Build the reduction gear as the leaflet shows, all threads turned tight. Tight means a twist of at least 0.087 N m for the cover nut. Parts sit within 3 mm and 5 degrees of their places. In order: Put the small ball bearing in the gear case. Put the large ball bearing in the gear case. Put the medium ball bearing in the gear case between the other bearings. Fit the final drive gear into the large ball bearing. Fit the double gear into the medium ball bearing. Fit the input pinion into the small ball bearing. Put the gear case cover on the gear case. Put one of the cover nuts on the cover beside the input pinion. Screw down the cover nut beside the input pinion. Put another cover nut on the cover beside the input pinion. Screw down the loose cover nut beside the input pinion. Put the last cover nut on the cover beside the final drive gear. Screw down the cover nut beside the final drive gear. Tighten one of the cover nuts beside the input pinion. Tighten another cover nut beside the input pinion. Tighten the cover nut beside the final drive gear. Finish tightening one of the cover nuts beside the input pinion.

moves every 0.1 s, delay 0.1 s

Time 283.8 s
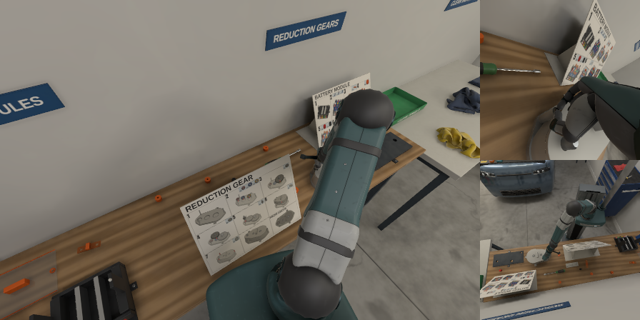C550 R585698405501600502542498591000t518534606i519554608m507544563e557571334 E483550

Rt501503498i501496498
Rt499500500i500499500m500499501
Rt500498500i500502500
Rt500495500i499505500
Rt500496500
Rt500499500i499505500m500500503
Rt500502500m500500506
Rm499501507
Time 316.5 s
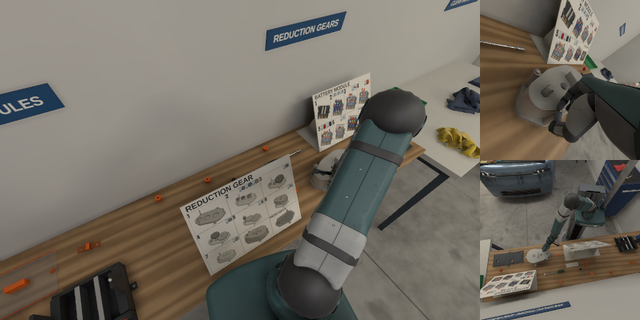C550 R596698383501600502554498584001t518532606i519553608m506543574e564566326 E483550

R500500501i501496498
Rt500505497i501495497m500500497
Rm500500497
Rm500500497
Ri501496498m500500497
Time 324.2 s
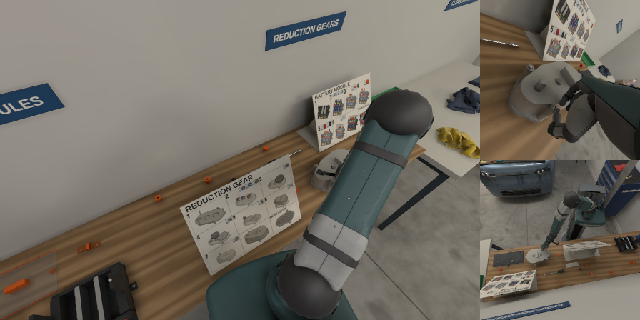C550 R599698381501600502557498582010t517529606i517565608m506543574e565565325 E483550

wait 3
Rt500505500i500495500
hold
hold
Ri501495500
Ri501495500
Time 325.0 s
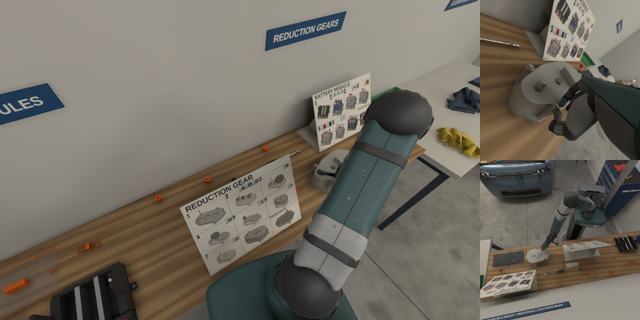C550 R599698381501600502557498582004t517534606i518561608m506543574e565565325 E483550

Rt500497500i501495500
Rt500496500i500495500
Ri500495500
Rt501500500i500500499
Rt500504499i500499498m500500499
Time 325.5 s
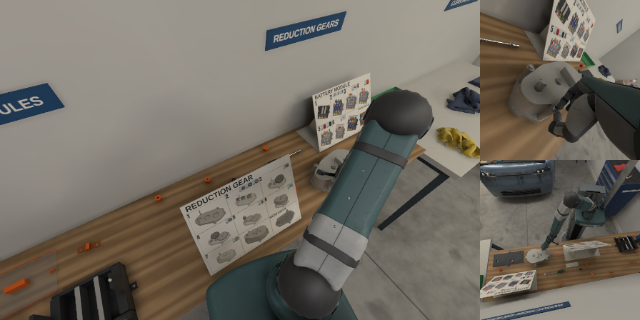C550 R599698381501600502557498582003t517531606i519553608m506543574e565565325 E483550

Rt500504501i500498500m500501500
Ri500501501
Rt500501499i500498499
Rt501503497i501496497m500500497
hold
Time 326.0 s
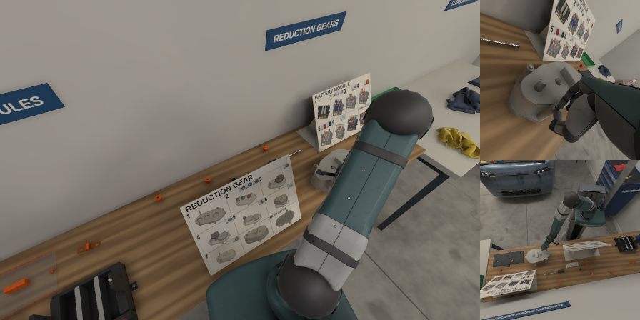C550 R599698381501600502557498582001t518533607i519555608m506544574e565565325 E483550

Rt500504498i501495498m500500497
Rm500500497
Rm500500497
Rm500500497
hold
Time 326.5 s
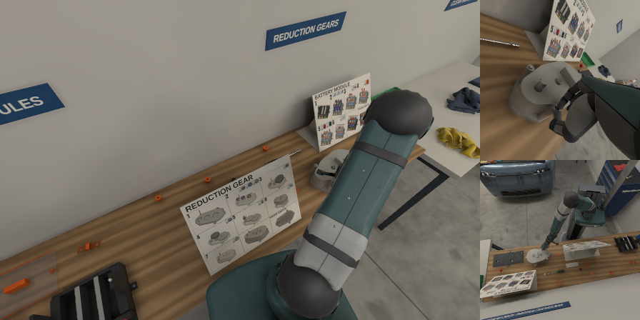C550 R599698381501600502557498582000t518534607i519554608m507544569e565565325 E483550

R500500500i501495497m500500497
R500498500
R500496500
R500495500m500500497
R500494501
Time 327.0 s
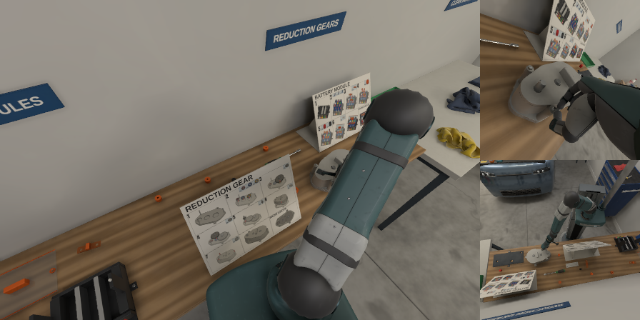C550 R599697381501600502557498582000t518534607i519554608m507544566e565564324 E483550

R501493504
R501495508
R501498512500499500500
R501500515500498500500
R501501516
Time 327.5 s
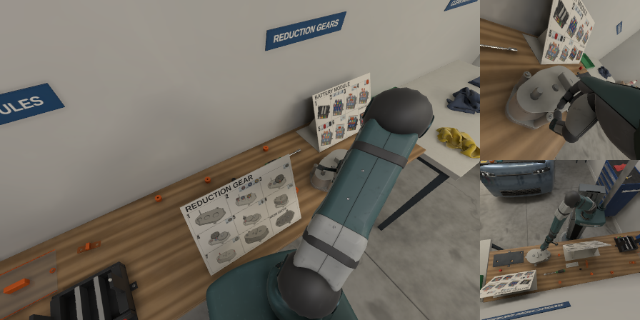C550 R600694384501600502556498583000t518534607i519554608m507544563e564564324 E483550

R501500516500498500500
R500500514
R500500511
hold
hold
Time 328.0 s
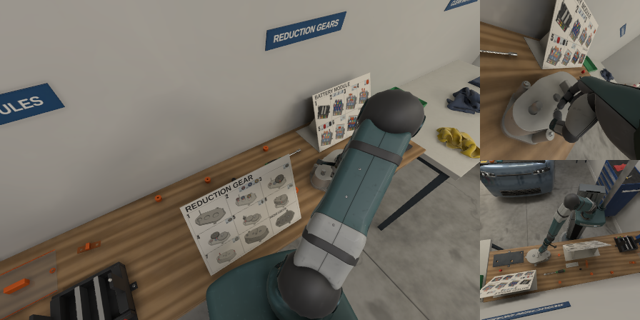C550 R600695391501600502554498584000t518534607i519554608m507544563e564566327 E483550

hold
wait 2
R502500500502505502500
R504500499505510505500
R505501499506513507500
R505500499506513507500
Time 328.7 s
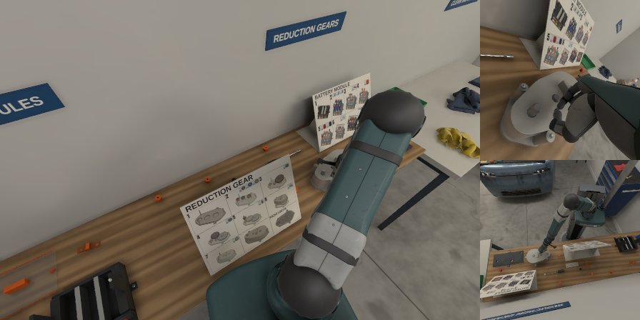C550 R601695391498600505559497580000t518534607i519554608m507544563e564566327 E483550

R504500499506513507500
R504500499507513507500
R503501498508513506500
R502501498508512506500
R501502499509511505500
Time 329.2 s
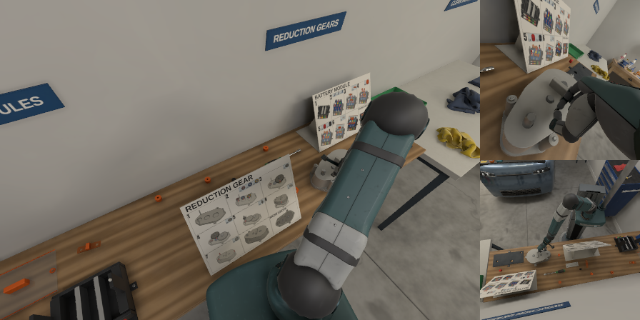C550 R602695391488597519577497564000t518534607i519554608m507544563e566567326 E483550

R500502499510511505500
R500502498510511505500
R500501498510511505500
R500501498510511506500
R500502499510510506500
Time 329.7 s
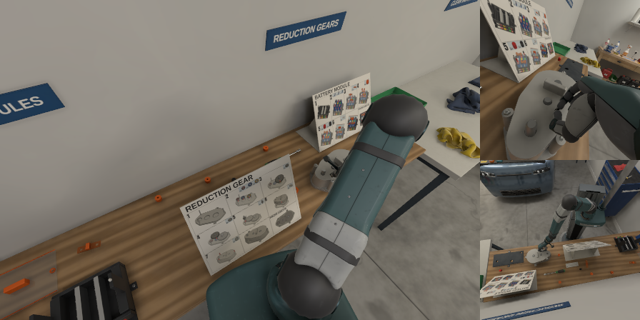C550 R602695392485591539588495547000t518534607i519554608m507544563e567569327 E483550

R500502499510510505500
R500503499510509505500
R500503499508507504500
R500504499
R500505500502501501500
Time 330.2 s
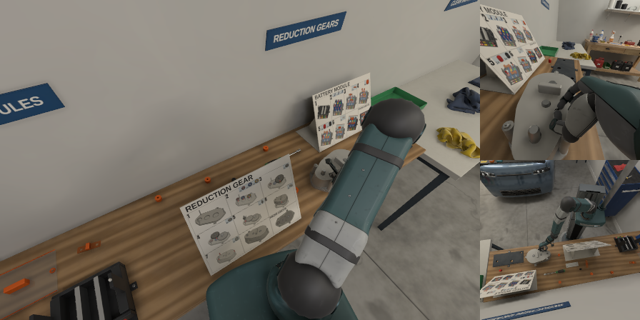C550 R602696392484581556595497531000t518534607i519554608m507544563e569572329 E483550

R500504500
hold
R500500500500500500500
hold
hold
Rt500502499i501497499
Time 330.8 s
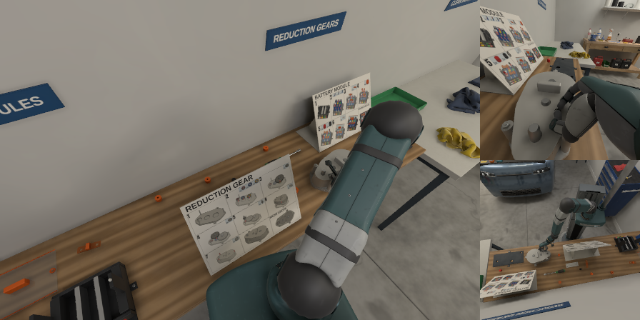C550 R602697392484580558596498529000t518534607i519554608m507544563e569574330 E483550

Rt499500500i500499500
Rt500498500i500502500
Rt500495500i499505500
Ri499509500m500499503
Rt500499500m500500506
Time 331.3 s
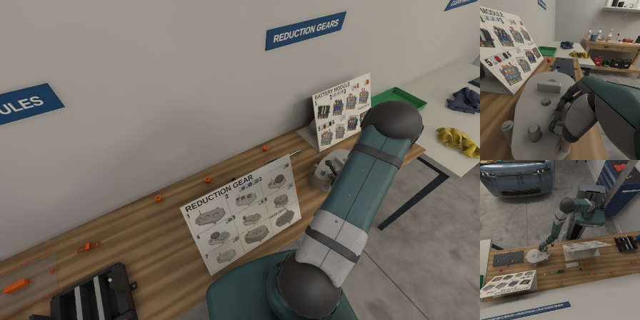C550 R602697392484580558596498529005t518531607i519557608m507544563e569574330 E483550

Rm500500507
Rm500500506
Rm500500505
Rm500500504
hold
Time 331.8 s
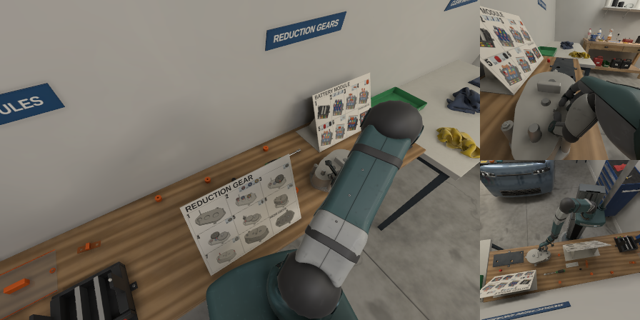C550 R602697392484580558596498529008t518531607i518563608m507543572e569574330 E483550

hold
hold
hold
R500500502
R500500503
hold
R500500501
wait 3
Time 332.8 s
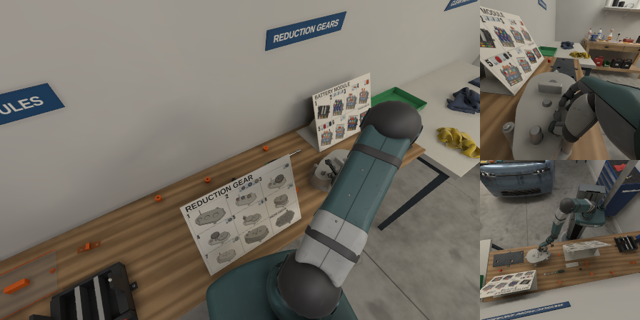C550 R602697393484580558595498530008t518531607i518563608m507544574e569574330 E483550

Rt500505500i500495500
hold
Ri500495500
Ri501494500
Rt500501500i501494500
Rt500496500i501494500
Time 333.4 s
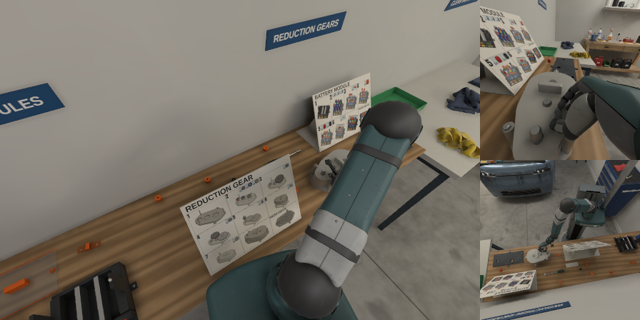C550 R602697393484580558595498530000t518536607i519556608m507544574e569574330 E483550

Rt500499499i500498499
Rt500503498i500497498m500500498
Rt500504500i500499500m499500500
Rt500504500i500499500
Rt500504501
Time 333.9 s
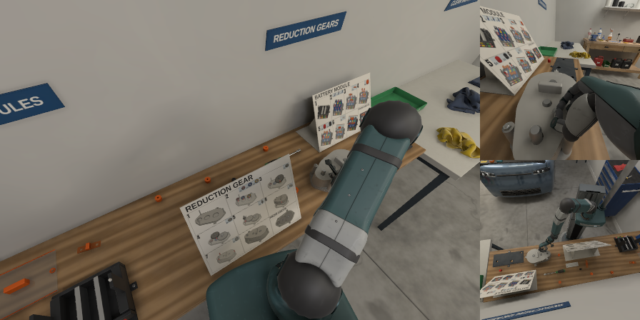C550 R602697393484580558595498530000t518537606i519551608m506544573e569574330 E483550

Rt500504500m500500501
Rt500504500
Rt500501499i500498499
Rt500501498i500497498m500500498
Rm500500497
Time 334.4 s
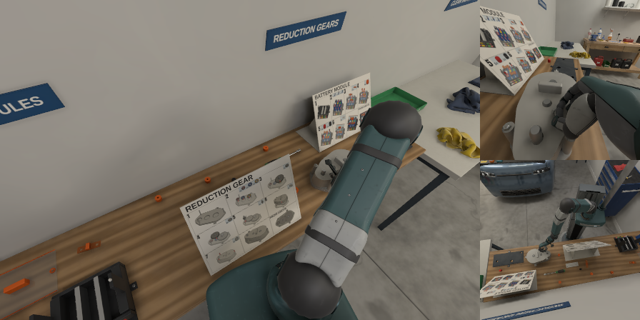C550 R602697393484580558595498530000t518540607i519552608m506543574e569574330 E483550

Rm500500497
Ri500497499m500500497
Rm500500497
R500497499
R500494498
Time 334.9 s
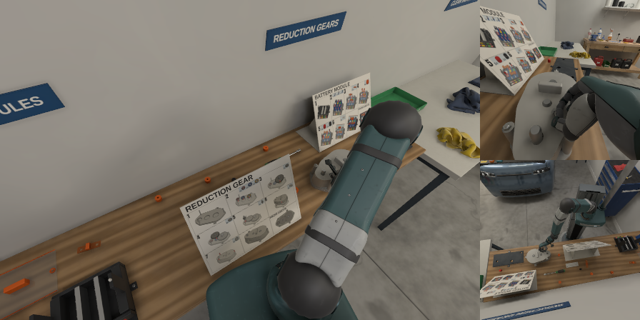C550 R602697393484580558595498530000t517539606i519550607m506544569e569574330 E483550

R500490498m500500499
R500489499
hold
hold
R500500501i500499499
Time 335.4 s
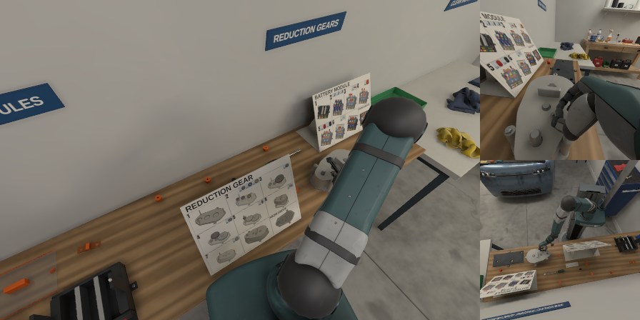C550 R602694392484580558596498529000t517539606i519550607m506544568e568570328 E483550

hold
hold
R499499501496496497500
R499499501493493495500t500499500i500502500m500500501
R498498501492491494500t500495500i499508500m500500502
R498499502491491494500t500491502i498512500m500501504
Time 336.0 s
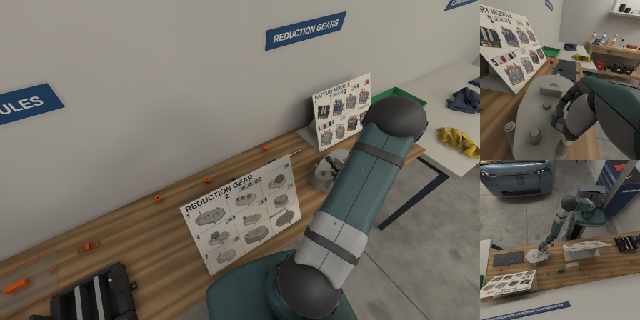C550 R602694392484584552593495536000t517539606i519552607m506544569e568570327 E483550

R498499502491490493500t500492501
R498499502491490493500m500500502
R497498502491490493500m500500502
R497498502491490494500
R497499502492490494500
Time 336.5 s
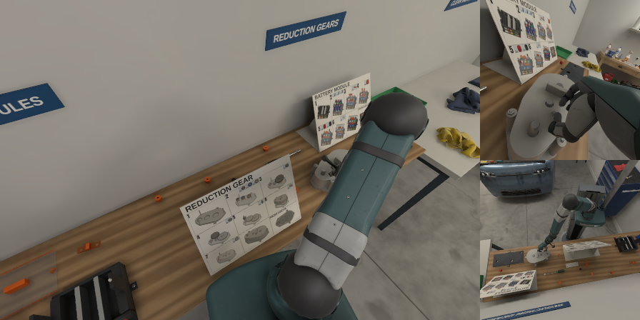C550 R601693392487593535584492553009t517530607i518563608m506544573e566567327 E483550

R498499502492489494500m500499501
R497499502492489494500
R497499502492489494500
R497499502492489494500t500501500
R498499501492489494500
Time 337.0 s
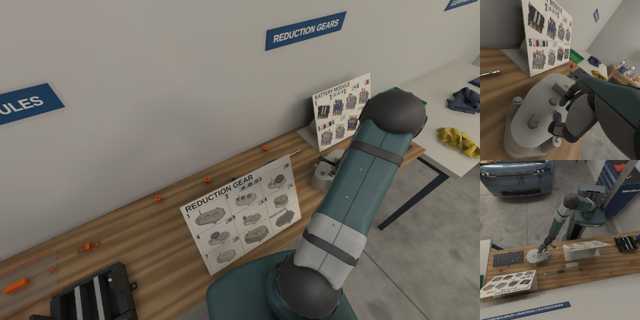C550 R600693393492598518571492570008t517530607i518563608m506543574e564566326 E483550

R498500501492488494500
R497500502492488494500
R497500502493489495500
R497499501494491496500
hold
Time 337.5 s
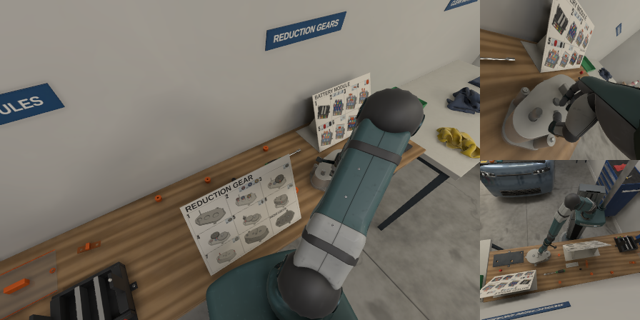C550 R599693393500600504555497584008t517531607i518563608m506543574e563565327 E483550

hold
R500500500500500500500
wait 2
R500502501
R501504501
R501506501
R501505501
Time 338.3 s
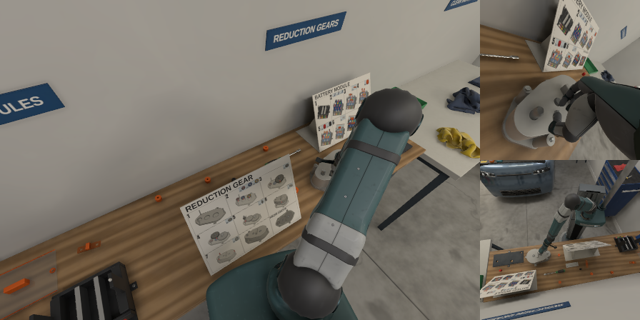C550 R599694393501600502553498585008t517531607i518563608m506543574e563566327 E483550

R501505501
R500505500
R500504498
R500503497
R500501496
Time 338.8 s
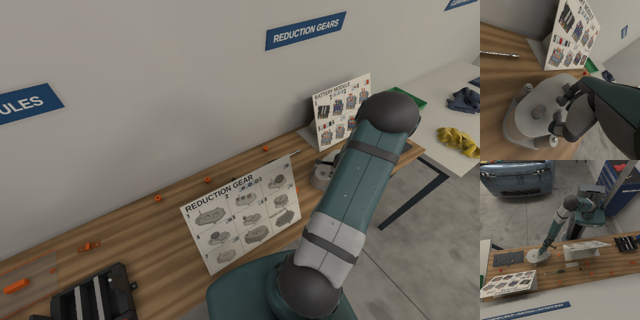C550 R599696393501600502553498585008t517531607i518563608m506543574e564568328 E483550

R500500495500501500500
R500499495
R500499495
R500497496
R500496498
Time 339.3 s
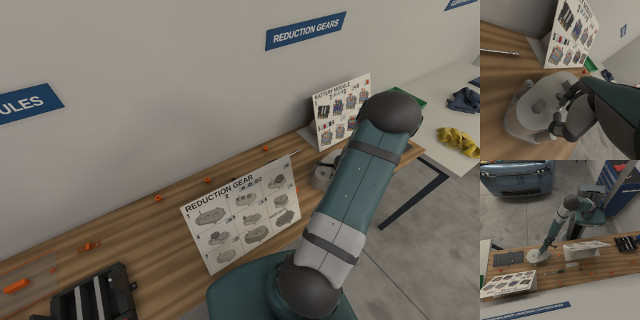C550 R599696391501600502553498585008t517531607i518563608m506543574e564567328 E483550

R500497499
hold
hold
hold
hold
R501500501502504502500t500499500i500501500
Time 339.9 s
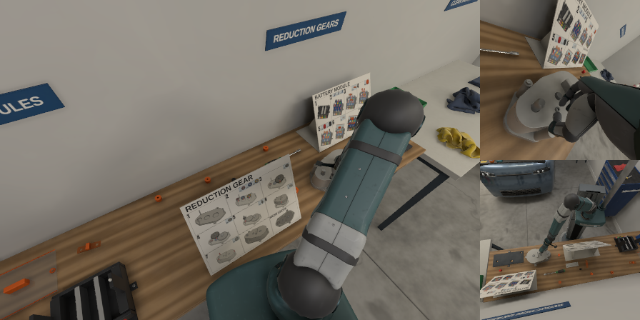C550 R599695390501600502553498585008t517531607i518563608m506543574e564566327 E483550

R502501501504509505500
R503501501506511506500
R503501501506511506500i500501500
R503501501506511506500
R504501501506512507500
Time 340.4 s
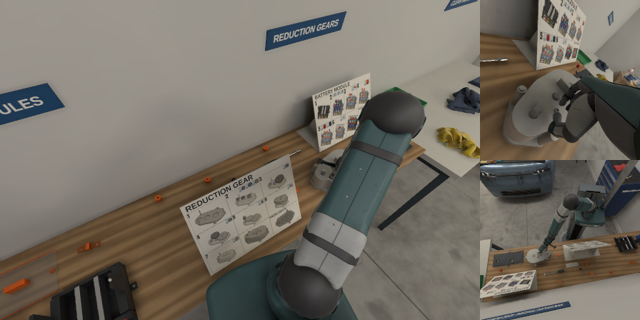C550 R600696391494599511566496575009t517530607i518564608m506543574e565567327 E483550

R503501501506512507500
R503501501506511506500i500499500
R502503501505508505500
R502505500503506504500
R501506500502503502500
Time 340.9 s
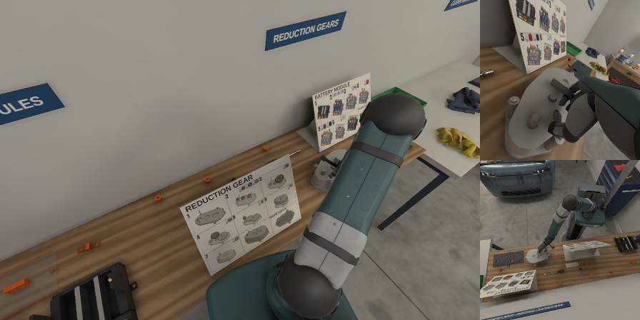C550 R601697392486596522579498561009t517530607i518564608m506543574e566568327 E483550

R501505500
R500503500
R500501500500500500500
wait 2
Rt500505500i500495500
hold
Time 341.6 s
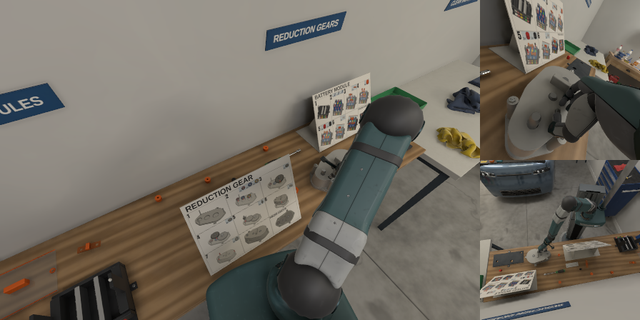C550 R601698392485596524580498559009t517530607i518564608m506543574e567570328 E483550

hold
Ri500495500
Rt500501500i500495500
Rt500497500i501495500
Ri501495500
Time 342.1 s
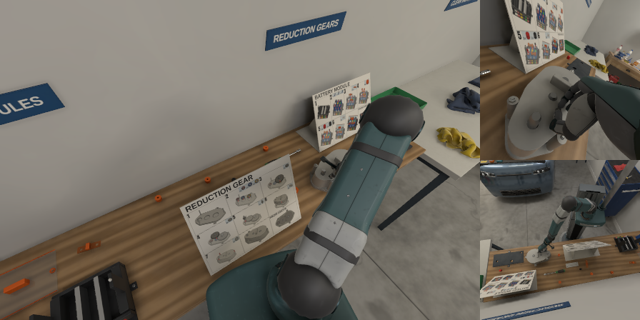C550 R601698392485596524580498559000t517535607i518557608m506543574e567570328 E483550

Rt500500499i500499499
Rt500505498i500497498m500500497
hold
Rm500500497
Rm500500497
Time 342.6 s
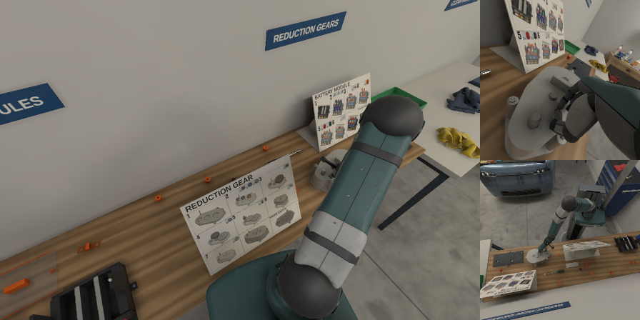C550 R601698392485596524580498559000t517534606i519555608m507543572e567570328 E483550

Rm500500497
Rm500500497
hold
R500500500499498499500m500500497
R500500501496494497500
R500500501494491495500
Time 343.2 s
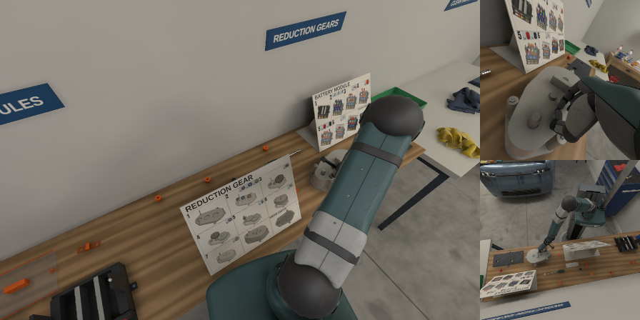C550 R601698392486596523580498560000t517534606i519555608m507543567e567570328 E483550

R499500501493489494500m500501498
R499500501493488493500
R499500501493488493500
R500500501494488493500
R500500501495489494500
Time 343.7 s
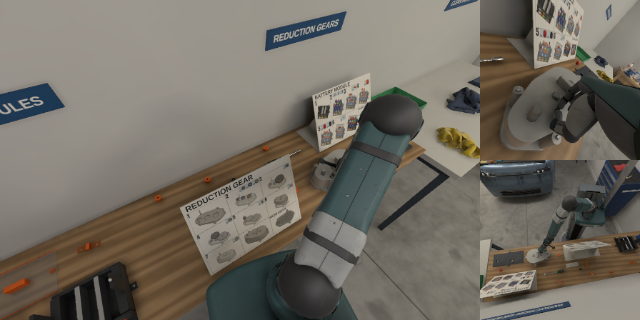C550 R602698392493599509566498575000t517534606i519555608m507544564e566569328 E483550

R499501501496491495500
R499501501497493496500
R500501500498496497500
R500501500499498499500
hold
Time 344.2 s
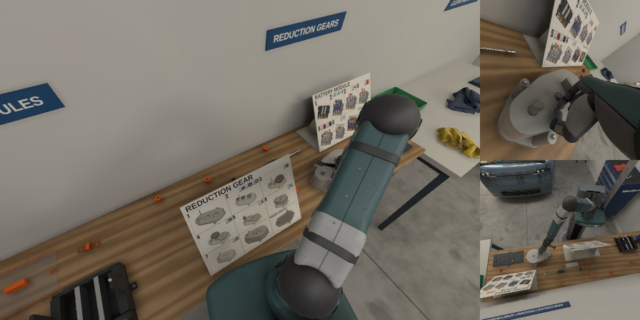C550 R602698392501600502554498584000t517534606i519555608m507544564e565569329 E483550

hold
R500498500
R500495500
R500490499i501496498
R499487497
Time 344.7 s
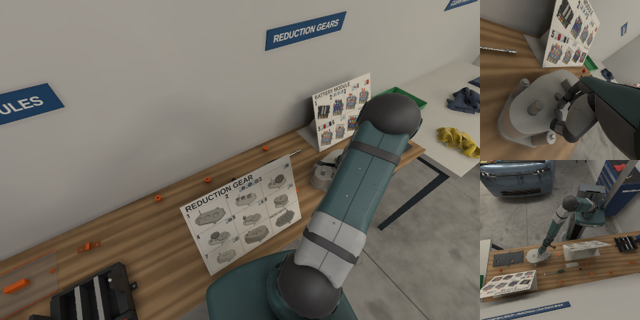C550 R602697392501600502554498584000t517534606i519555608m507544564e565569328 E483550

R498488493
R496492488500501500500
R495494485
R494497483500501500500
R495498483500501500500
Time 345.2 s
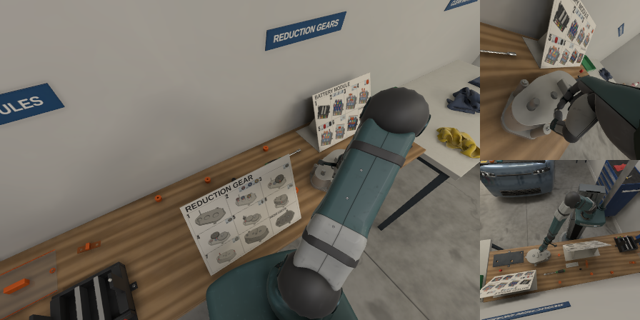C550 R600692388501600502555498584000t517534606i519555608m507544564e563563324 E483550

R496499486
R497499492
hold
hold
hold
